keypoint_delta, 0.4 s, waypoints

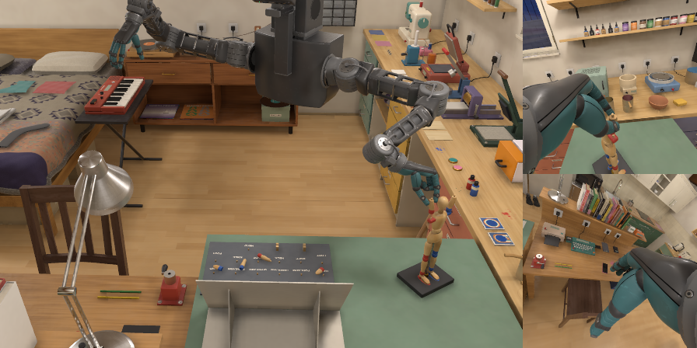R -482 576 1741, 0 100 0, -52 0 -85, 96, tips 15 -12 123, 21 106 124, 4 106 125, -13 107 122. L 511 835 1217, 31 84 -44, -95 25 -20, 4, tips 16 -32 125, 16 -59 126, 7 -44 67, -10 -41 60. Base. Camera 1186, 0 52 85, 100 0 0

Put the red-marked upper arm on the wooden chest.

R500500500t500500500i500500500r500500500 L501500501508498499500500498t500493498i501505499m500500501r500500500 B500500500
